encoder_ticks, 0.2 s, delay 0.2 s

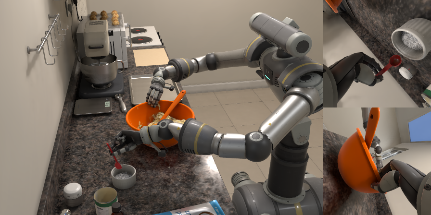R joints 65 55 -56 88 -39 48 79, 634 -161 1019, 44 55 -71, -10 81 57, 0, tips 13 29 104, 18 41 105, 4 42 106, -10 46 102, -23 39 92. L joints 83 41 -76 81 17 -35 -27, 818 231 1049, 83 50 -23, -47 86 19, 8, tips 13 -30 104, 20 -50 105, 6 -50 104, -9 -36 47, -18 -35 43. Torso joints 236. Camera 766 1288 1769, -10 -88 -46, -99 13 -3
2788,2673,1411,3052,1602,2593,2944,0,13,29,104,18,41,105,4,42,106,-10,46,102,-23,39,92,2996,2516,1188,2971,2237,1649,1744,8,13,-30,104,20,-50,105,6,-50,104,-9,-36,47,-18,-35,43,236

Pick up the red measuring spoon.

2787,2673,1412,3051,1605,2594,2943,0,15,40,101,18,37,103,4,39,104,-10,43,101,-23,39,92,2872,2473,1400,2972,2256,1613,1564,0,14,-40,101,19,-45,103,5,-44,102,-9,-35,47,-18,-34,44,236
